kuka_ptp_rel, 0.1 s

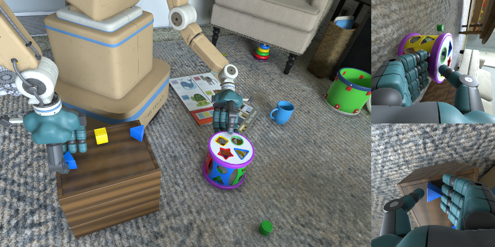R joints -47 103 114 66 -21 -89, 244 -555 294, -1 1 -100, -54 84 1, 46, tips 0 -37 180, 43 34 183, 14 34 183, -14 34 183, -43 34 183. L joints 45 -1 43 72 -47 79, 639 -78 166, 33 -80 -50, 19 -46 87, 28, tips 0 29 180, 43 -25 183, 14 -25 183, -14 -25 183, -43 -25 183. Torso joints 60. Camera 683 -884 882, -21 71 -67, 92 37 10

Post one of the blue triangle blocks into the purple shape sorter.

R: PTP_REL {A1 -0.50, A2 0.65, A3 -0.05, A4 -1.03, A5 0.97, A6 1.36}
R: GRIP(37.0)
L: PTP_REL {A1 0.18, A2 -0.13, A3 -0.33, A4 0.07, A5 0.16, A6 -0.15}
L: GRIP(28.3)
